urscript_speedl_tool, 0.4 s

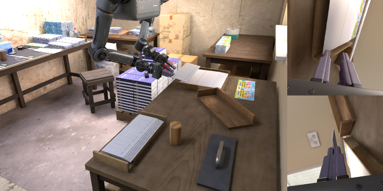R 163 498 1340, 88 16 -46, -14 99 7, 1. L 188 512 1490, 76 51 -40, 46 -86 -24, 22. Base. Camera 619, -1 43 90, 100 3 0

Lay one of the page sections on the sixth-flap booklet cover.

speedl(in_tool([0.000, 0.000, 0.000, 0.00, 0.00, 0.00]), a=5) # right
rq_move(254) # right
speedl(in_tool([0.000, 0.000, 0.000, 0.00, 0.00, 0.00]), a=5) # left
rq_move(195) # left
set_base([-0.021, 0.218, 0.001])
